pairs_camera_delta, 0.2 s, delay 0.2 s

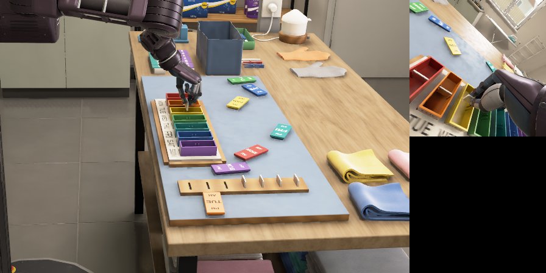R -46 -101 1894, -6 91 41, 100 3 6, 1, tips 12 31 105, 20 43 106, 5 45 105, -8 35 50, -18 34 45. Base. Camera 773, 5 -91 -41

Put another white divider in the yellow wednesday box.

position x=-2 y=+21 z=+9 rotation rx=-0.4 ry=+1.0 rz=+0.2 grip=-1 thumb thumb_x=+2 thumb_y=+7 thumb_z=-2 index index_x=-1 index_y=+0 index_z=-1 middle middle_x=+0 middle_y=-2 middle_z=-1 ring ring_x=+0 ring_y=+0 ring_z=+0 little little_x=+0 little_y=+0 little_z=+0 | base forward=+0 left=+0 turn_left=+0.0
